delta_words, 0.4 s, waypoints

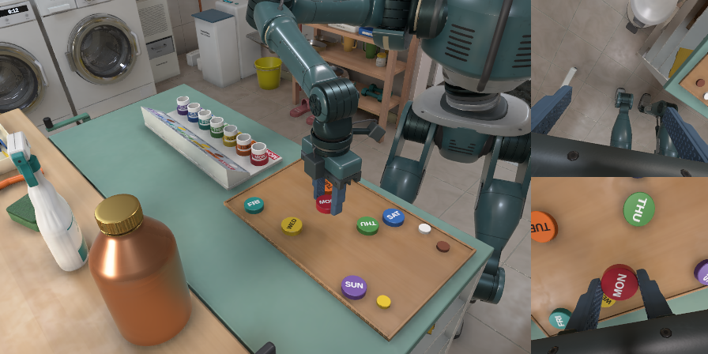R 93 513 575, 0 100 0, 52 0 -86, 42. L 516 361 411, 0 100 0, -89 0 45, 110. Base. Camera 596, -3 62 79, 100 5 0

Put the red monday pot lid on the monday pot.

R left 40 up 7 away 68 ccw 38 close 2 L right 0 B500500500
